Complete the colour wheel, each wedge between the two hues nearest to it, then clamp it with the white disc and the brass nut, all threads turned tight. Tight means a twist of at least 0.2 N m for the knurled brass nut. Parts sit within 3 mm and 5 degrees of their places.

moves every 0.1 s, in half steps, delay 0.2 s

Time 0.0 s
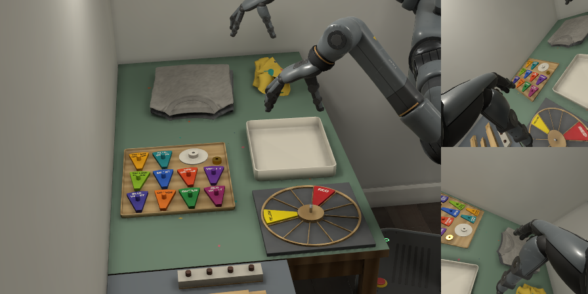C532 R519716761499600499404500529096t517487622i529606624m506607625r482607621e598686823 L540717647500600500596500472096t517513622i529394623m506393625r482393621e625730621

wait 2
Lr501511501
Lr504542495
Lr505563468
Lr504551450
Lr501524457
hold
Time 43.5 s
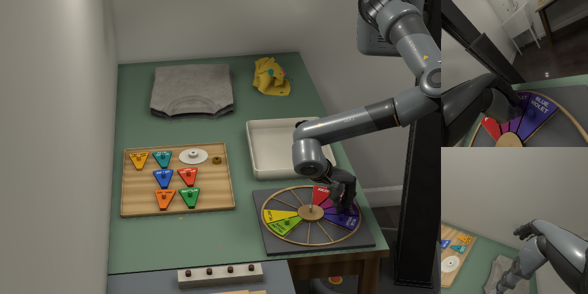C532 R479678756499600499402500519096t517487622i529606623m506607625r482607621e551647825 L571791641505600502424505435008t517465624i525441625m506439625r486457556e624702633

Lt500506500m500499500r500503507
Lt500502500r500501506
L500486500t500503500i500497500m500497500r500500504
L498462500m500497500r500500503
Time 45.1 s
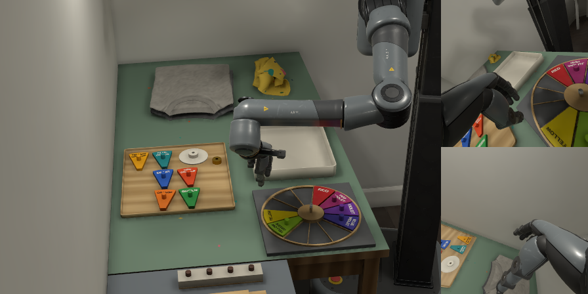C532 R479678756499600499402499519096t517487622i529606623m506607625r482607621e551648825 L516774656502600507479507403025t516474624i525433625m506433625r487460567e595712633

L369510531498462502500e410516542
L371514531498464502500e410510548
L382522530498468504500
L402532527498474504500
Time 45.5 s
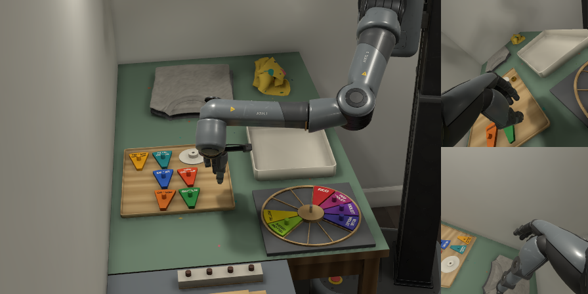C532 R479678756499600499402500519096t517487622i529606623m506607625r482607621e551647825 L488776662501600508507508401025t516474624i525433625m506433625r487460567e575717641

L436538516498482502500
L471542507
L496534500
L502516498
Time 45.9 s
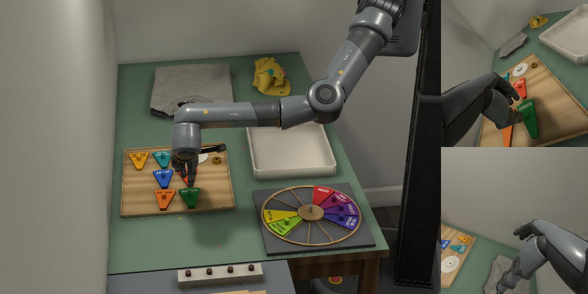C532 R479678756499600499402500519096t517487622i529606623m506607625r482607621e551647825 L470782667500600507523507403025t516474624i525433625m506433625r487460567e559719652

L502506498500500502500
hold
hold
L506510499
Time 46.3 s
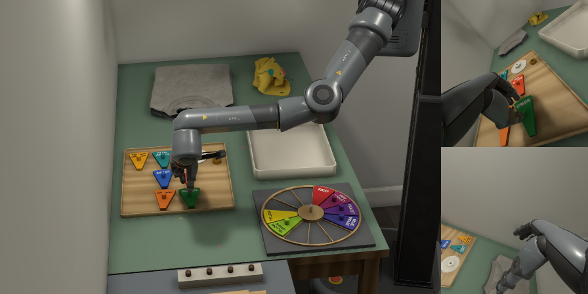C532 R479678756499600499402500519096t517487622i529606623m506607625r482607621e551647825 L470785666499600507523507403025t516474624i525433625m506433625r487460567e557720654

L511520495
L509526495
L502526498t500496500i500505500m500503500
L500520500t500494500i499507500m500505500
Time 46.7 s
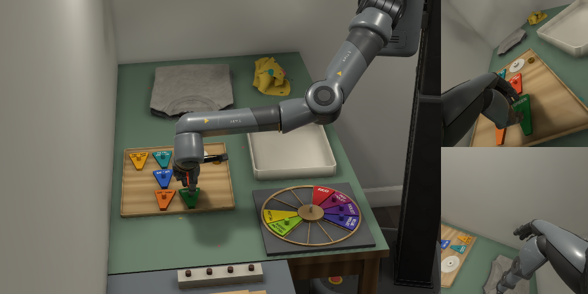C532 R479678756499600499402500519096t517487622i529606623m506607625r482607621e551647825 L471788666498600507523507403025t516474624i525433625m506433625r487460567e558721654

L498514500i499507500m500505500
Lt500495500i499507499m500505500
Lt500495500i499507499m500505500
Lt500495500i499506500m500505500
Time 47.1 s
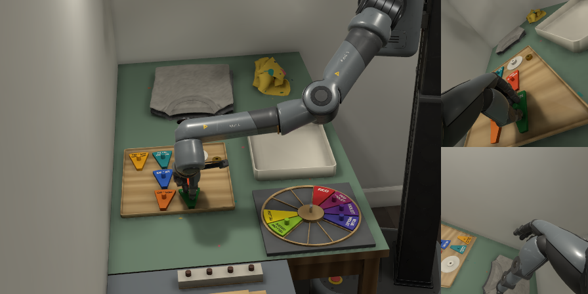C532 R479678756499600499402500519096t517487622i529606623m506607625r482607621e551647825 L471792666498600507523507403015t517469624i525439625m506437625r487460567e557721656

Lt500495500i500501500m500505500
L500502500t500494500m500501500
Lt501494498i500505498m500503498r500500499
Lt502489496i499508497m500505497r500500497
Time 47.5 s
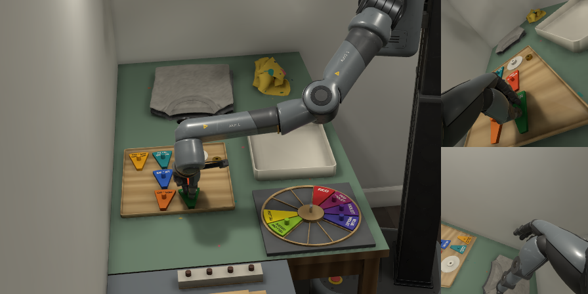C532 R479678756499600499402500519096t517487622i529606623m506607625r482607621e551647825 L471792666498600507523507403006t516465624i524444625m506442625r487460567e557721656

Lt502485494i499511497m500509496
L500498500i499509497r500500497
L502478500t502485495i499509497r500500497
L502454498500496500500r500500497
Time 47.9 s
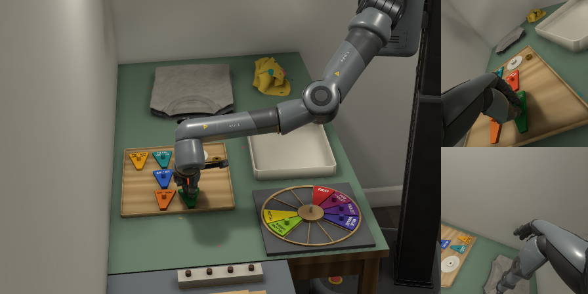C532 R479678756499600499402500519096t517487622i529606623m506607625r482607621e551647825 L471792666498600507523507403003t516463623i524446625m506442625r487460564e557721656

L503442494500484500500r500500497
L507444489500470500500
L512458483500456500500i499507497r500499497
L513470477500448500500e572496456
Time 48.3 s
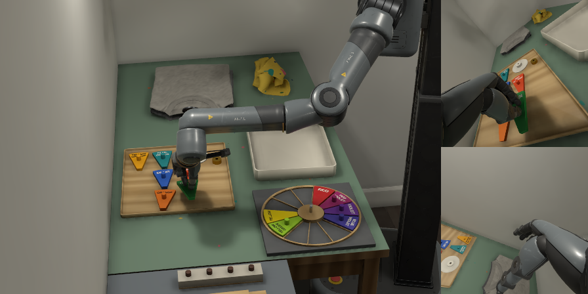C532 R479678756500600499402500519096t517487622i529606623m506607625r482607621e551647825 L471784665498600507528507404002t516463624i524447625m506442625r487460561e561721651

L515480472502444502500
L518484466502444502500r500499498
L522488464502444500500
L525490461500444500500
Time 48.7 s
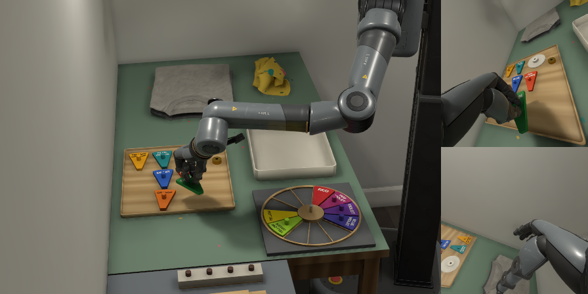C532 R479678756500600499402500519096t517487622i529606623m506607625r482607621e551648825 L475777659495600505564507424002t516463624i524447624m506442625r487459558e576720642

L529494459500444500500
L531496457500442500500
L535496456500442500500
L542498455500444500500
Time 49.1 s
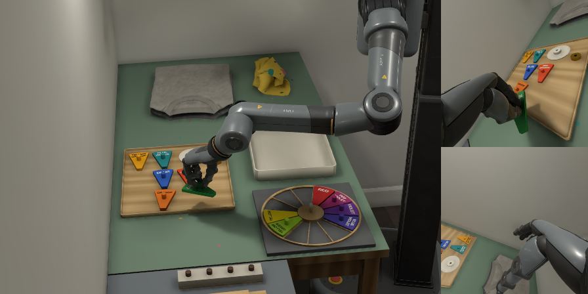C532 R479678756500600499402500519096t517487622i529606623m506607625r482607621e551648825 L480775650493600503590507457002t516463624i524447624m506442625r487458556e591719638

L548498455500444500500
L552500456500442500500e562540534
L556500456500444500500
L562502457500444500500
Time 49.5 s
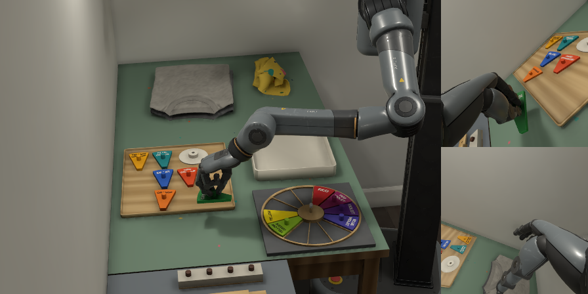C532 R479678756500600499402500519096t517487622i529606623m506607625r482607621e551648825 L490774641492600500600508497002t516463624i524447624m506442625r487458556e605723639

L567504460498444500500
L573506462498442498500
L577506465500442498500
L580506469500442498500
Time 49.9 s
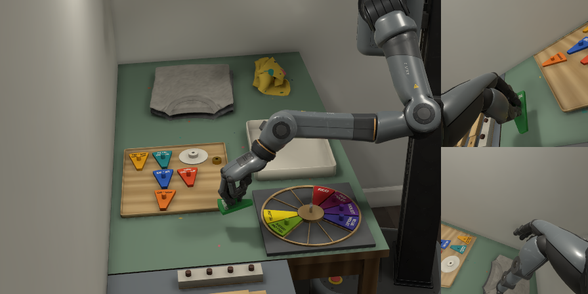C532 R479678756500600499402500519096t517487622i529606623m506607625r482607621e551648825 L503775631492600497592508538002t516463624i524447624m506442625r487458556e618731649

L585510476500444498500
L589512480500444498500
L592514485500444498500
L590518491500444498500e537512561
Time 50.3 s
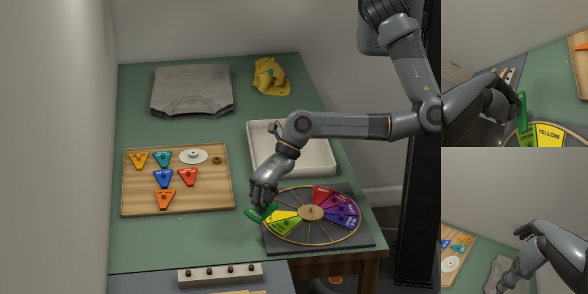C532 R479678756500600499402500519096t517487622i529606623m506607625r482607621e551648825 L519776626494600495572508569002t516463624i524447624m506442625r487458556e628737661

L581528498500452498500
L562538501500464498500
L534542502500480498500e512502518
L512538501500492498500e506498497
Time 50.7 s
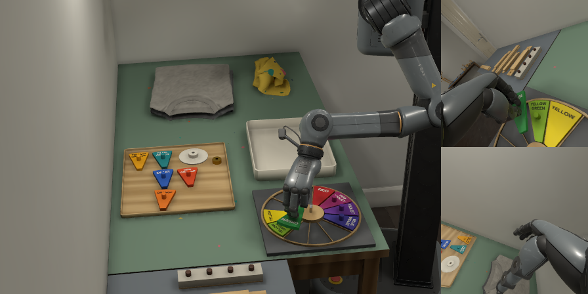C532 R479678756499600499402500519096t517487622i529606623m506607625r482607621e551647825 L539780623497600493537508593002t516463624i524447624m506442625r487458556e636739674

L502524500
hold
hold
hold
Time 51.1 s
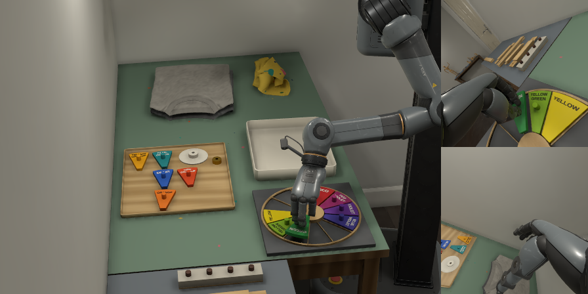C532 R479678756499600499402500519096t517487622i529606623m506607625r482607621e551648825 L542787623498600493531508595002t516463624i524447624m506442625r487458556e638740676

hold
L498506500502502500500
L496512500504502500500
L498514500
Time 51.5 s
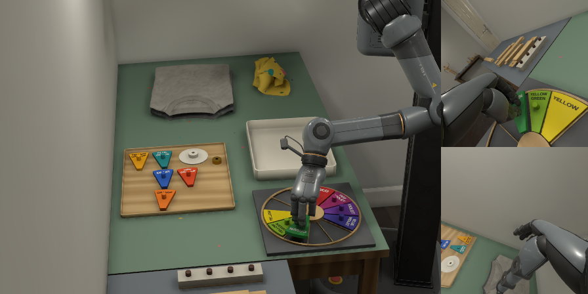C532 R479678756499600499402500519096t517487622i529606623m506607625r482607621e551648825 L542787623498600493531507595002t516463624i524447624m506442625r487458556e638740676

L500512500502500502500
L500512500
L502512500
Lt502484494i500506498m500509496r500499500
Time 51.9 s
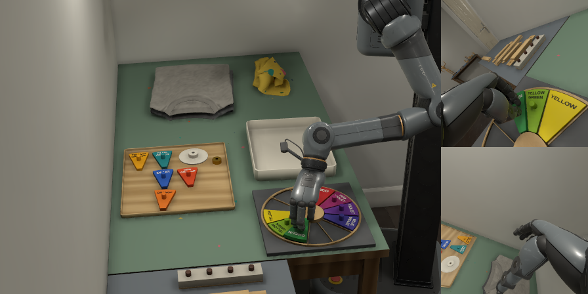C532 R479678756499600499402500519096t517487622i529606623m506607625r482607621e551648825 L542789623497600495532506595002t516463624i524447624m506442625r487458556e638740676

hold
hold
Lt501492498i500503499m500505498
Lt500501500i500500499m500501500r500501500
Lt500501500i500499500m500499500
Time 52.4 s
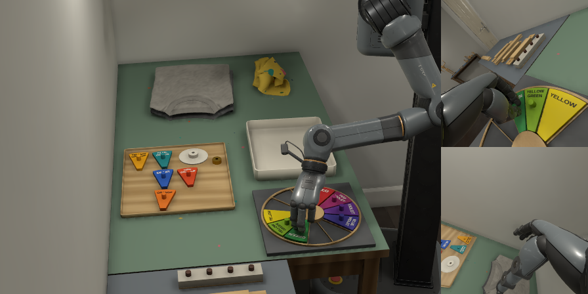C532 R479678756499600499402500519096t517487622i529606623m506607625r482607621e551648825 L542791623497600495532506595003t516464624i524446625m506442625r486457556e638740677

Lt500501500i500498500m500498500
Lt500502500i500498500m500498500
Lt500502500i500497500m500498500
Lt501506500i501491500m500494500r500501504
Lm500495499r500501505
Lt501505500m500498500r500501505
Li500498500r500501506
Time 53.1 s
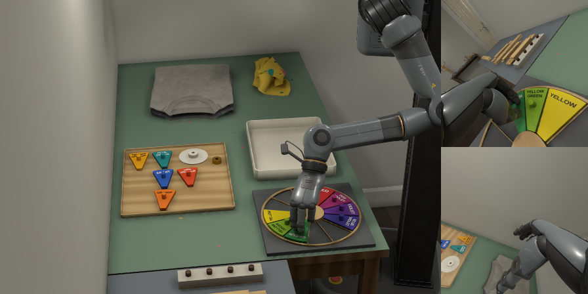C532 R479678756499600499402500519096t517487622i529606623m506607625r482607621e551648825 L542791623497600495532506595011t516467624i525441624m506438625r487458557e638740677

L500488500t500506500i500496500m500497500
L498464500t500506500m500497500r500500504
L481446504500504500500t500502500
L452440510498510498500t500499500
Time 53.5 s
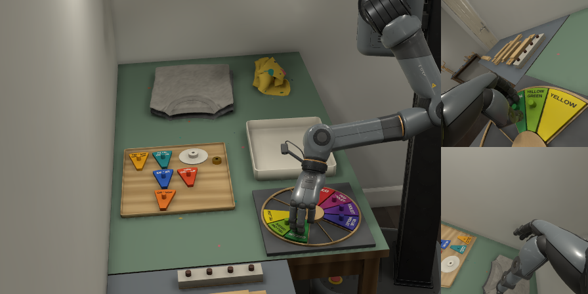C532 R479678756499600499402500519096t517487622i529606623m506607625r482607621e551648825 L542790623497600495532506595021t517473624i525435624m506435625r487460565e638740677

L419446517498514498500e441510457
L392462523498518500500e417514454
L379478532500522500500e404518462
L377486538500522500500e399516472
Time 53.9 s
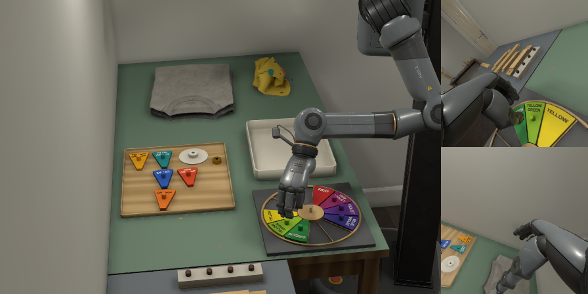C532 R479677756499600499402499519096t517487622i529606623m506607625r482607621e551647825 L532778625497600494537506593026t517475624i525432624m506433625r487460566e631741671

L378492544498520500500e397512482
L381496548498518500500e398506492
L383500553498518502500e399504500
L384500557500518502500e403500507
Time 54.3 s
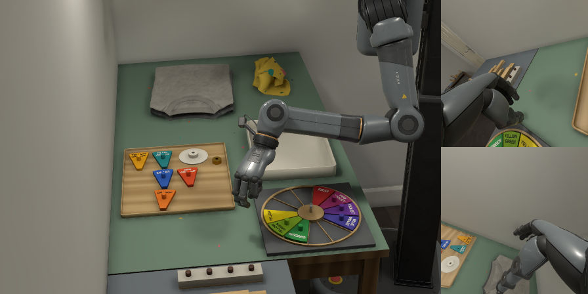C532 R479678756499600499402500519096t517487622i529606623m506607625r482607621e551648825 L509775631497600494550506586025t517474624i525432624m506433625r487460566e610744665

L388504563500518502500e404496513
L389504567500516502500
L393508572500516502500
L396512576500516500500
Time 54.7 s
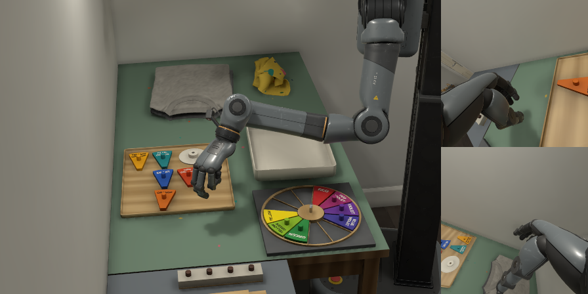C532 R479678756499600499402500519096t517487622i529606623m506607625r482607621e551647825 L481775645496600494562507578025t517474624i525432624m506433625r487460566e588744666

L409520572500514500500
L424528561502510502500
L453536541502506502500
L482540518
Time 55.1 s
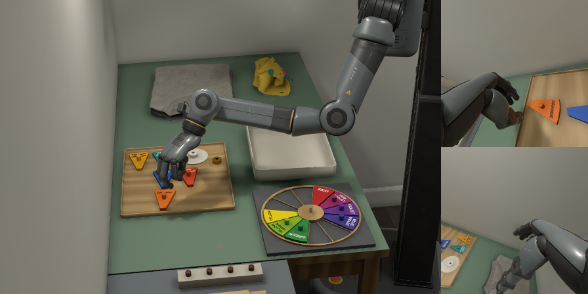C532 R479678756499600499402500519096t517487622i529606623m506607625r482607621e551647825 L461777658496600494569507572025t517474624i525432624m506433625r487460566e568741673

L498532504
L502516500
hold
hold
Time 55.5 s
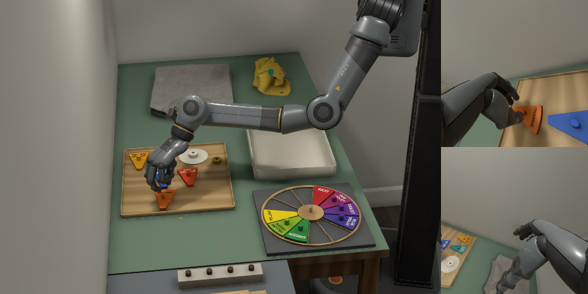C532 R479678756499600499402500519096t517487622i529606623m506607625r482607621e551647825 L452785665495600495572507569025t517474624i525432624m506433625r487460566e563740677

hold
L504512500
L506524503
L506528503
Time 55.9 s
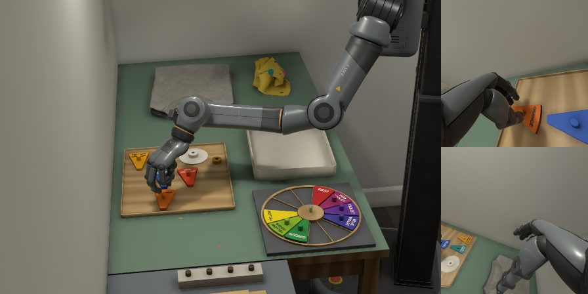C532 R479678756499600499402500519096t517487622i529606623m506607625r482607621e551647825 L452785665495600495572507569025t517474624i525432624m506433625r487460566e563740677

L502526500t500497500i500502500m500503500
L500522500t500495500i500504500m500506500
L500514500t500495500i500504500
Lt500495500i500504500m500506500
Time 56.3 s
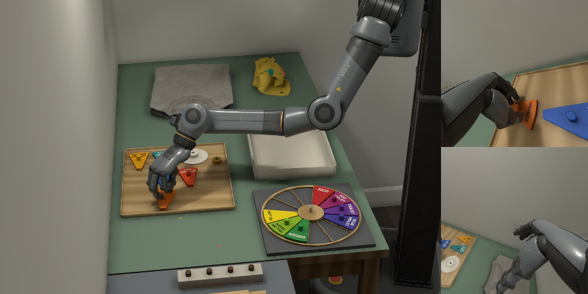C532 R479678756499600499402500519096t517487622i529606623m506607625r482607621e551648825 L453791665495600495572507569023t517473624i525433625m506434625r487460566e564741678

Lt500495500i500505500m500506500
Lt500495500m500506500
Lt500495500i500505500m500501499
L500502500t500495500i500505500
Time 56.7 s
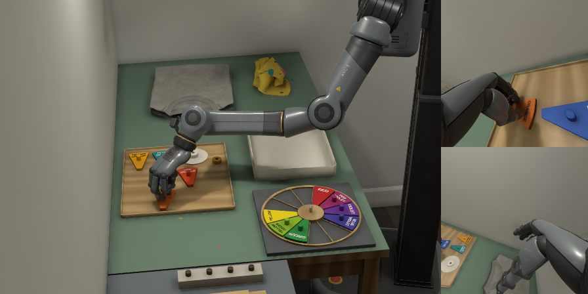C532 R479678756499600499402500519096t517487622i529606623m506607625r482607621e551647825 L453792665495600495572507569011t517467624i525439625m506441625r487460566e564741678

Lt500495500i500505500
Lt500497499i500501499m500503499
Lt501491497i500504498m500507498r500500498
L500498500t502486495i500506497m500509497r500500497
L500478500t502485494i499507497
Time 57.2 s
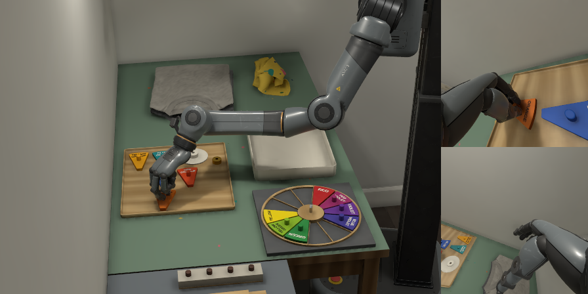C532 R479678756499600499402500519096t517487622i529606623m506607625r482607621e551648825 L453792665495600495572507569006t517464624i524442625m506441625r487460566e564741678

L504452498t502485494i499508497m500509496r500500497e506498483
L529436493500494500500r500500497e525504477
L562434489500488500500
L593446483500480500500m500508497r500500497
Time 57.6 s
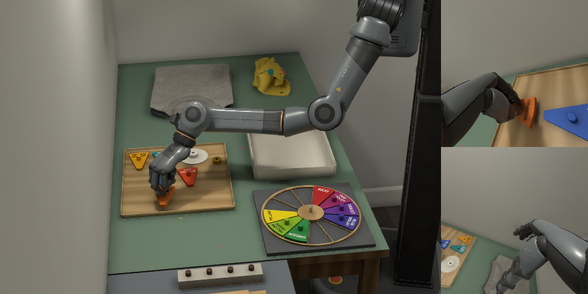C532 R479678756500600499402500519096t517487622i529606623m506607625r482607621e551648825 L453788665495600495572507569003t517462623i524443624m506443624r487460563e564741677

L617464478500474500500
L630478477500470500500
L633486482500470498500r500499498e599520498
L633494486500472498500e600514502
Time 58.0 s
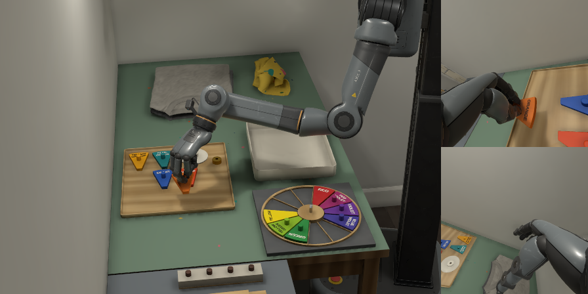C532 R479678756500600499402500519096t517487622i529606623m506607625r482607621e551648825 L471776662495600494562508578003t517462623i524443624m506443625r487460560e579746673

L632498488500472498500e604510508
L636504492500470498500t501486495r500499499e607506517
L636508494500470498500e608498523
L633514498500470498500e612488527
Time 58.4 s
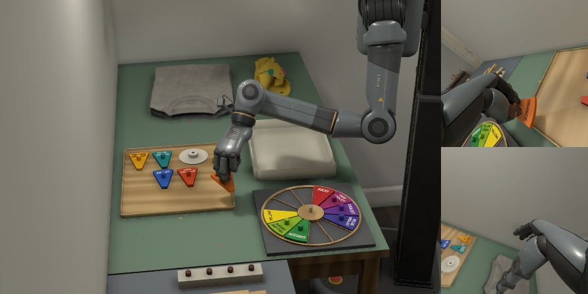C532 R479678756500600499402500519096t517487622i529606623m506607625r482607621e551648825 L500775659496600494545508589003t517462623i524443624m506443625r487459558e601749674

L629520499500472498500e609480531
L606530503500478498500e594474519
L580540504500484498500e571470494
L546544503500490498500e540478487
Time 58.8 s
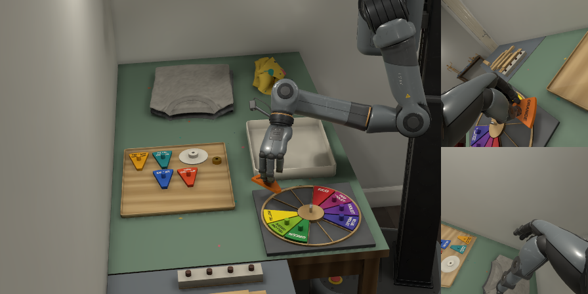C532 R479678756500600499402500519096t517487622i529606623m506607625r482607621e551647825 L525776658497600493527507596003t517462623i524443624m506444625r487458557e625747679

L516542500
L500524500
L498508500500500500500
L500500500
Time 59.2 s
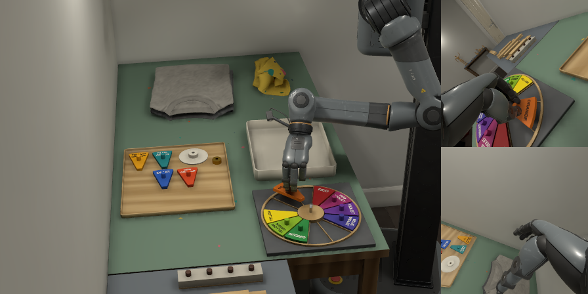C532 R479678756499600499402500519096t517487622i529606623m506607625r482607621e551647825 L539786659499600493518507598003t517462623i524443624m506444625r487458557e634742679

hold
hold
L500506500500506498500
L502512500500510498500
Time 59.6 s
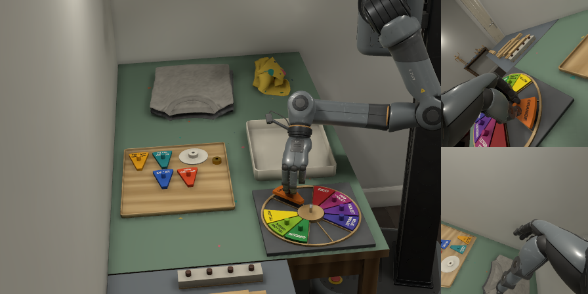C532 R479678756499600499402500519096t517487622i529606623m506607625r482607621e551647825 L539787659499600493518507598003t517462623i524443624m506444625r487458557e634742679

L502512498500508498500
L502512498
L500512500
L500512502
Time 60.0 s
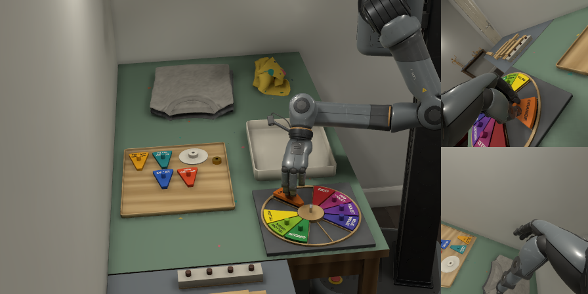C532 R479678756499600499402500519096t517487622i529606623m506607625r482607621e551647825 L539789658500600493523507597003t517462623i524443624m506444625r487458557e635741677

hold
L500502500
hold
hold
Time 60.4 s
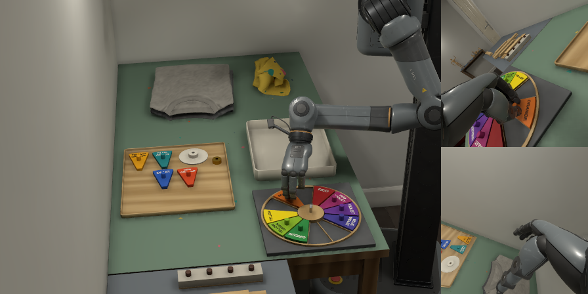C532 R479678756499600499402500519096t517487622i529606623m506607625r482607621e551647825 L539791658500600493523507597003t517462623i524443624m506444625r487458557e635742678

Lt500493498i500504499m500504498
Lt499500500i500501500m500501500
Lt500501500i500499500m500499500
Lt500501500i500498500m500498500
Lt500502500i500498500m500497500
Lt500503500i500497500m500497500
Lt500506500i501494500m500494500r500501503
Lt500507500i500495500r500502506
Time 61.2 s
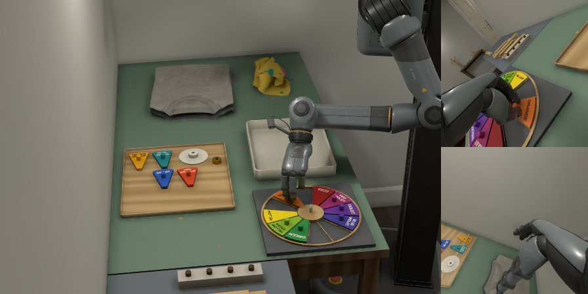C532 R479678756499600499402500519096t517487622i529606623m506607625r482607621e551647825 L539791658500600493523507597008t517464623i525440624m506441625r487458557e635742678

Lt500508500i500498500m500497499r500502506
Lr500501506
L500488500t500510501i500497500m500497500
L500466500
